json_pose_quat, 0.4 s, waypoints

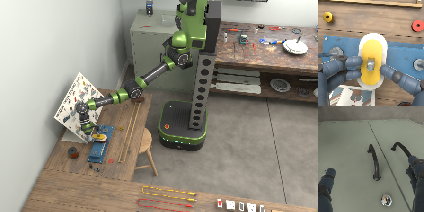R 216 -531 598, 17 -37 -91, 98 12 13, 126, tips 0 -75 146, 12 74 147, -12 74 147. L 529 725 864, -34 -8 -94, -3 100 -8, 26, tips 0 22 129, 12 -21 130, -12 -22 130. Base. Camera -20 1511 2175, 12 -64 -76, -99 -17 -1
{"right": {"position": [0.216, -0.531, 0.598], "rotation": [0.190, 0.659, 0.723, -0.082], "gripper": 0.126, "thumb": [0.000, -0.075, 0.146], "index": [0.012, 0.074, 0.147], "middle": [-0.012, 0.074, 0.147]}, "left": {"position": [0.529, 0.725, 0.864], "rotation": [0.173, 0.009, -0.984, 0.040], "gripper": 0.026, "thumb": [0.000, 0.022, 0.129], "index": [0.012, -0.021, 0.130], "middle": [-0.012, -0.022, 0.130]}, "base": [0.000, 0.000, 0.000]}

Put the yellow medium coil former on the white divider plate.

{"right": {"position": [0.216, -0.531, 0.599], "rotation": [0.190, 0.659, 0.723, -0.081]}, "left": {"position": [0.530, 0.724, 0.865], "rotation": [0.174, 0.008, -0.984, 0.041], "gripper": 0.029, "thumb": [0.000, 0.024, 0.129], "index": [0.012, -0.023, 0.130], "middle": [-0.012, -0.024, 0.130]}}
